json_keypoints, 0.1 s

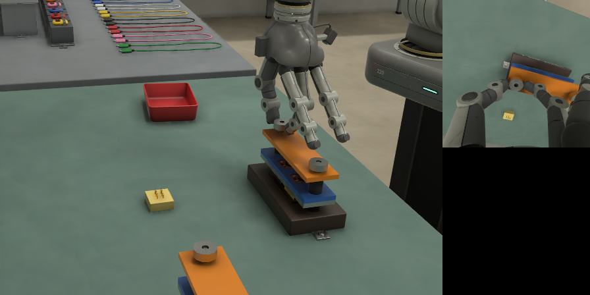R 481 19 130, 0 0 -100, 9 100 0, 29, tips 0 -27 176, 30 124 157, 0 25 178, -30 124 157. Camera 1179 768 552, -54 -72 -43, -81 58 5
{"arm": {"points": [481.5, 19.3, 249.7, 479.3, -5.2, 129.7, 483.5, 43.3, 129.6], "thumb": [0.0, -27.1, 176.0], "index": [30.3, 124.3, 157.3], "middle": [0.0, 24.9, 178.2], "ring": [-30.3, 124.3, 157.3]}}

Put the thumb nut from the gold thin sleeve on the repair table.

{"arm": {"points": [481.7, 19.4, 249.9, 480.9, 3.5, 129.9, 482.3, 34.7, 129.8], "thumb": [0.0, -23.2, 176.0], "index": [30.3, 124.5, 157.1], "middle": [0.0, 21.9, 178.3], "ring": [-30.3, 124.5, 157.1]}}
